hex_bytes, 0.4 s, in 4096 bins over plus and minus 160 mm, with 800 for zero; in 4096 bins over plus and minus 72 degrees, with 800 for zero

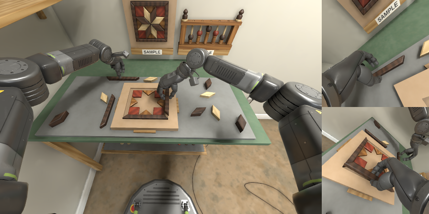R 31 433 408, 0 100 0, -100 0 7, 15, tips 15 32 124, 24 62 125, 6 63 125, -10 42 56, -22 42 51. L -243 452 619, 0 100 0, -2 0 -100, 37, tips 15 -21 125, 24 -73 126, 6 -73 126, -9 -41 66, -22 -40 59. Base. Head 1 47. Camera 516, 0 78 62, 100 0 0

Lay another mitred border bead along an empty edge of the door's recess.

81582B81C8088037CDFFC8008008008008008008008008008008008008008008008008008008008008009C5800800800800800800800800800800800800800800800800800800800800
